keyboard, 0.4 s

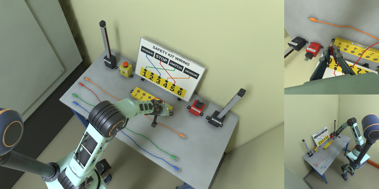R 159 1129 471, 40 87 28, -92 38 13, 13. Base. Camera 2088, 1 89 46, 100 -1 0

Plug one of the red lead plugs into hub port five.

> a14 r8 w34 i14 e8 j4 x12
